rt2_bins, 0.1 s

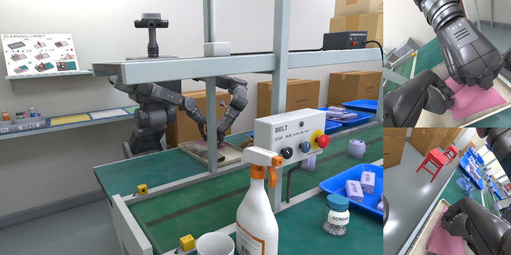R 394 102 32, 10 0 -99, 0 100 0, 0, tips 17 42 125, 24 53 125, 7 50 126, -10 43 56, -22 42 51. L 488 102 33, -10 0 -99, -1 100 0, 0, tips 16 -31 125, 24 -46 124, 7 -45 124, -10 -43 56, -22 -42 51. Base. Camera 1482 -620 461, -83 49 -27, 51 86 -5

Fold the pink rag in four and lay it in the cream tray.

0 128 128 126 128 128 128 254 128 128 128 128 128 128 128 128 128 128 128 128 128 128 128 128 128 126 128 128 128 255 128 128 128 128 128 128 128 128 128 128 128 128 128 128 128 128 128 128
